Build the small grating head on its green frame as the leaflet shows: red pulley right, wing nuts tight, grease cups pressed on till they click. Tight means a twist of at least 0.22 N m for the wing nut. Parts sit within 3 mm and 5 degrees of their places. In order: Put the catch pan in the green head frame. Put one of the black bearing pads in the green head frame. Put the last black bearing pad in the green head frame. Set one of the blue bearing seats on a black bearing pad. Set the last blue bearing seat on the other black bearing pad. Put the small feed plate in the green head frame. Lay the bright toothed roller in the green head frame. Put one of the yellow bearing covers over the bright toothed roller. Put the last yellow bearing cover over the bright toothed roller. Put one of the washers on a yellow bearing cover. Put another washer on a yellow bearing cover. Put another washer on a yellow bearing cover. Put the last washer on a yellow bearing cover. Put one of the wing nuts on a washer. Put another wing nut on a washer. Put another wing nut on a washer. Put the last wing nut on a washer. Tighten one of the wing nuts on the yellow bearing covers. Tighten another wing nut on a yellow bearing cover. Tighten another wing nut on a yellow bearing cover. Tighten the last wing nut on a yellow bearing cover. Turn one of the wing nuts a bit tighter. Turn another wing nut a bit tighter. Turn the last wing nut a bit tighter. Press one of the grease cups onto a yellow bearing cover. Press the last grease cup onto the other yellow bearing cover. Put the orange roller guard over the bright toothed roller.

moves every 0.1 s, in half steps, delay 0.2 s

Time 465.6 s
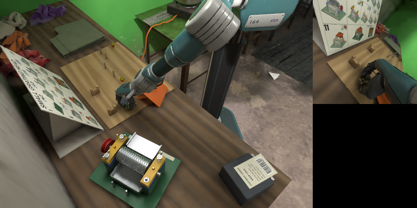C550 R465682399500600499417501556028t515525624i523568626m506568625r490540566l478539559e532567368

hold
Rt500505500i500495500m500495500
hold
Ri500495500m500495500
Rt500504500i500494500m500495500
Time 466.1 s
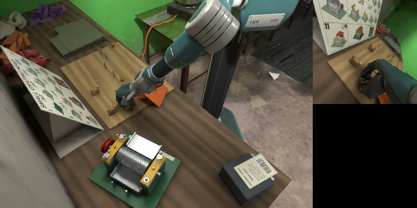C550 R465682399500600499417501556024t515527624i523566626m506566625r490540566l478539559e532569368

Ri500495500m500495500
Rt500503500i500494500m500495500
Rt500504500i500494500m500495500
Ri500494500m500497500
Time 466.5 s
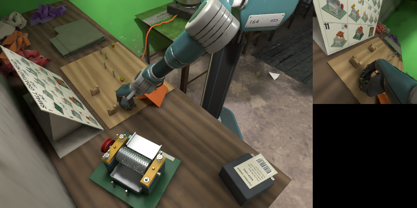C550 R465682399500600499417501556013t515532624i523559626m506560626r490540566l478539559e532569368

Rt500499500i500494499m500500499
R502500502t500504499i500498499m500497499
Rt500509497i499497498m500495498r500501498l501500498
Ri499499499m500496499r500500497
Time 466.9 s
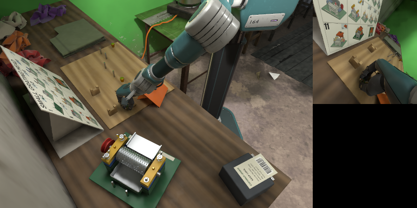C550 R465682399500600499417501556010t515531625i524554626m506558626r490540566l478539559e532569368

Rt501507498l501500497
Rt501507498i499497499r500500497
Rr500500497l500500498
Rl500500498
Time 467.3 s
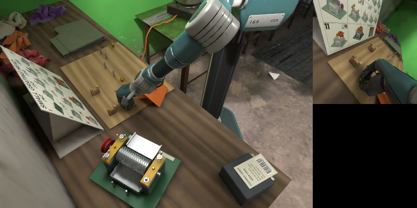C550 R465682399500600499417501556008t515533624i524555625m507558626r490540563l479539557e532569368

Rm499496498r500500497l500501498
R502486502500502500500t501508498l501501498
R502464502500506500500r500501498l501501498
R502436498500520500500m500496498r500501498l500501498
R506416488500542500500
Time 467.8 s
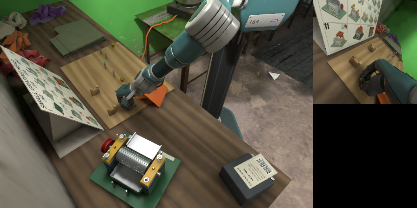C550 R465681399500600499418501557008t516533624i523555625m506557625r490540559l479540554e532568368

R509412476500558500500t500509498i499496499m500495498r499501498
R513420460502564500500t500510497i499495498l500501499
R517434448502566498500r500501499
R518448438502566498500r500501499
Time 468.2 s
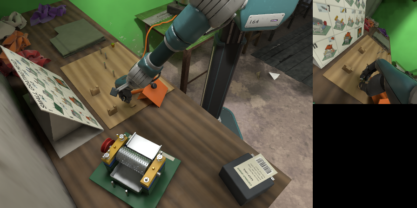C550 R466665396500600499436501577008t516534624i523555626m506557625r490541557l479541552e534552372

R520460435502566498500
R520470433500566498500
R520476433500568498500
R520480435500568498500
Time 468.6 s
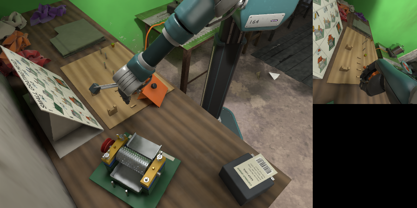C550 R470654384501600500480500598007t515534624i523555625m506558626r490542556l478542551e535549373

R520482437500566498500e476552487
R520484437500566498500
R520488435500566498500
R518488438498568498500
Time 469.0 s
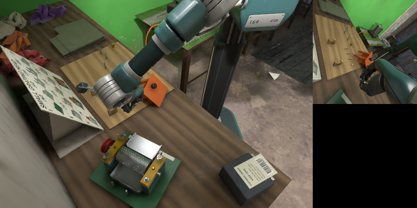C550 R473649369502600500529499596007t515534624i523555625m506558626r490542556l478542551e530556372

R518490438498568500500
R520490437498568500500
R522492435498566498500
R522492433498566498500
